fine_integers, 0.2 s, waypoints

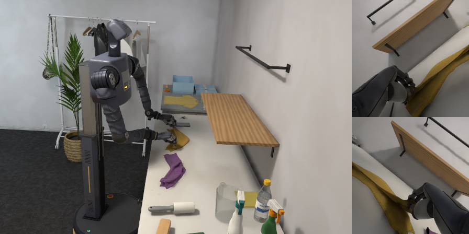R 401 150 147, 58 23 -78, 73 29 62, 0, tips 16 51 120, 21 60 126, 3 54 124, -13 52 122, -27 54 110. L 349 442 149, 62 -2 -78, -78 2 -62, 0, tips 14 -48 121, 22 -58 126, 3 -56 125, -13 -51 122, -27 -53 109. Base. Camera 683 -1699 1042, -14 93 -35, 98 17 6
40146,14969,14664,14979,21938,7664,0,1579,5101,11991,2121,5983,12554,327,5418,12411,-1252,5218,12199,-2715,5413,10953,34871,44230,14920,-18145,18629,-6477,0,1396,-4842,12083,2187,-5822,12567,301,-5614,12451,-1253,-5107,12179,-2714,-5348,10930,0,0,0

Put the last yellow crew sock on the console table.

39297,14805,14118,14932,21878,7755,0,2154,8132,9892,1986,3417,11387,455,4447,11850,-1253,5212,12200,-2717,5408,10953,33991,44096,14359,-18060,18553,-6562,0,2117,-8131,9894,1896,-3274,11336,444,-4474,11912,-1254,-5101,12180,-2721,-5423,10929,-4,-1,2
